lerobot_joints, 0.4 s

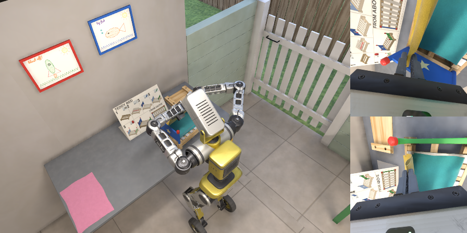R joints 103 57 -100 112 74 -75 132, 500 -243 216, 44 -3 -90, -86 -28 -42, 2. L joints 102 0 -100 88 71 -90 5, 487 -45 216, 51 17 -84, -85 -5 -53, 11. Torso joints 400. Base. Camera -531 649 1606, 54 -38 -75, -64 -76 -7
{"right_j1.pos": 102.9, "right_j2.pos": 56.9, "right_j3.pos": -100.1, "right_j4.pos": 112.4, "right_j5.pos": 73.6, "right_j6.pos": -74.8, "right_j7.pos": 132.5, "right_grip.pos": 2, "left_j1.pos": 102.2, "left_j2.pos": 0.1, "left_j3.pos": -99.8, "left_j4.pos": 88.4, "left_j5.pos": 71.1, "left_j6.pos": -89.9, "left_j7.pos": 4.6, "left_grip.pos": 10, "t1.pos": 400.2, "forward.pos": 0.0, "left.pos": 0.0, "turn_left.pos": 0.0}

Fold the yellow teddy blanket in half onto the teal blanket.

{"right_j1.pos": 101.1, "right_j2.pos": 60.0, "right_j3.pos": -101.0, "right_j4.pos": 118.3, "right_j5.pos": 69.1, "right_j6.pos": -73.8, "right_j7.pos": 136.4, "right_grip.pos": 3, "left_j1.pos": 101.1, "left_j2.pos": -0.3, "left_j3.pos": -101.7, "left_j4.pos": 93.9, "left_j5.pos": 67.7, "left_j6.pos": -90.6, "left_j7.pos": 11.3, "left_grip.pos": 7, "t1.pos": 400.2, "forward.pos": 0.0, "left.pos": 0.0, "turn_left.pos": 0.0}
